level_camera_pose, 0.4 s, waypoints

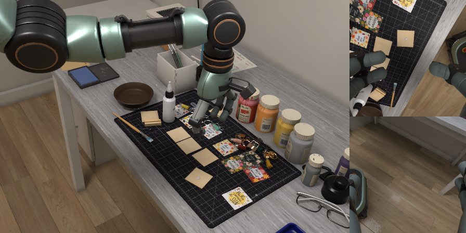R -246 554 -168, 44 46 77, 90 -24 -38, 126, tips 0 -75 146, 12 74 147, -12 74 147. L 93 510 627, 0 100 -1, -59 -1 -80, 52, tips 0 35 132, 12 -34 133, -12 -34 133. Camera 1444, 2 61 79, 100 -3 0
R438639208544546577590476462126t500500500i500500500m500500500 L523628407500600499441499420052t500500500i500500500m500500500

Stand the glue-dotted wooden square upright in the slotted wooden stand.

R438650208 L523639407500600499441499420052
